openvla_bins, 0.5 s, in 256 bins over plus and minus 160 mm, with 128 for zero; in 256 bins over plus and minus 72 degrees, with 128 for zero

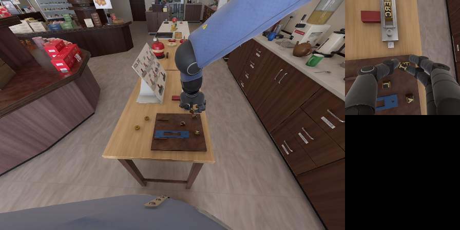R 114 -39 657, 17 33 93, 98 6 -21, 21, tips 0 -20 176, 15 26 178, -15 21 177. Camera 1369, 0 -68 -74

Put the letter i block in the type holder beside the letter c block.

111 50 199 131 88 104 11 128 128 128 128 128 128 128 128 128
